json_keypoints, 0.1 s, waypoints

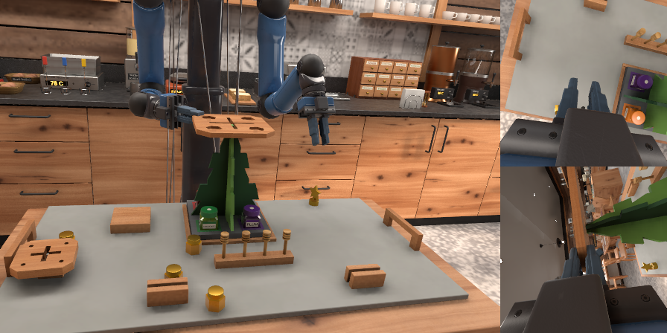R 460 -78 302, 71 70 0, 0 0 -100, 12. L 537 262 261, 52 5 -85, 6 -100 -2, 20. Base. Camera 1496 -185 541, -91 24 -34, 22 97 8
{"right": {"points": [375.0, -162.8, 301.5, 460.3, -78.5, 317.5, 460.3, -78.3, 285.9]}, "left": {"points": [474.6, 255.7, 363.5, 538.1, 242.0, 260.7, 535.9, 281.6, 261.7]}, "base": [0.0, 0.0, 0.000]}

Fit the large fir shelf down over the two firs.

{"right": {"points": [374.8, -162.6, 294.8, 460.3, -78.4, 305.2, 460.2, -78.3, 284.7]}, "left": {"points": [474.7, 256.0, 363.5, 537.9, 241.6, 260.6, 536.1, 281.3, 261.6]}, "base": [-0.3, 0.4, 0.000]}
